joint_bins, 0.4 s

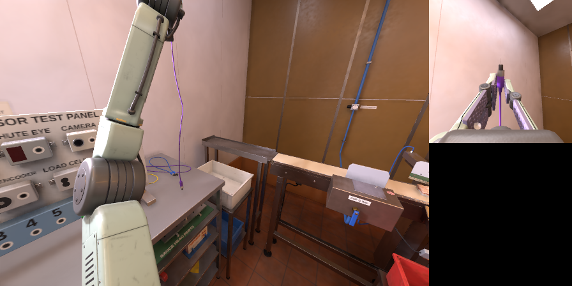R joints -14 117 28 65 -24 -56 -27, 820 -116 1624, 89 -17 42, -19 -98 0, 13. Torso joints 581. Base. Head -22 19. Camera 242 -36 1353, 87 -36 -33, -38 -92 0

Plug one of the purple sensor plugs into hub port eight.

128 128 128 128 128 128 128 1 128 128 128 128 128 128
